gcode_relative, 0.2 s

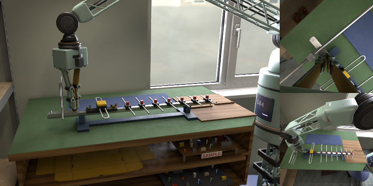R 1048 -57 907, 0 0 -100, -73 -69 0, 3. Base. Camera 1041 1078 1293, -23 -93 -29, -97 24 0

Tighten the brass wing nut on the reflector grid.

G91 G1 X-0.3 Y1.0 Z-0.1 A0.1 B-0.2 C-17.7 S0.0
